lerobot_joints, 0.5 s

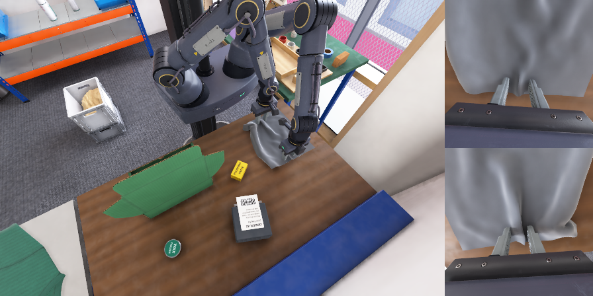R joints -55 68 -9 108 -13 20 75, 292 93 13, 0 0 -100, -20 -98 0, 30. L joints -19 66 -7 85 -22 37 24, 510 49 14, 1 0 -100, 19 98 0, 37. Torso joints 572. Base. Camera 686 -413 784, -43 29 -86, 61 79 -4
{"right_j1.pos": -54.9, "right_j2.pos": 68.1, "right_j3.pos": -8.9, "right_j4.pos": 107.9, "right_j5.pos": -13.2, "right_j6.pos": 20.3, "right_j7.pos": 74.7, "right_grip.pos": 27, "left_j1.pos": -18.9, "left_j2.pos": 66.1, "left_j3.pos": -6.8, "left_j4.pos": 84.6, "left_j5.pos": -22.3, "left_j6.pos": 36.7, "left_j7.pos": 23.5, "left_grip.pos": 33, "t1.pos": 572.5, "forward.pos": 0.0, "left.pos": 0.0, "turn_left.pos": 0.0}

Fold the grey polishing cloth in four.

{"right_j1.pos": -54.7, "right_j2.pos": 68.4, "right_j3.pos": -8.9, "right_j4.pos": 107.8, "right_j5.pos": -13.2, "right_j6.pos": 20.1, "right_j7.pos": 74.6, "right_grip.pos": 9, "left_j1.pos": -18.6, "left_j2.pos": 66.5, "left_j3.pos": -6.7, "left_j4.pos": 84.3, "left_j5.pos": -22.3, "left_j6.pos": 36.9, "left_j7.pos": 23.4, "left_grip.pos": 23, "t1.pos": 572.0, "forward.pos": 0.0, "left.pos": 0.1, "turn_left.pos": 0.0}
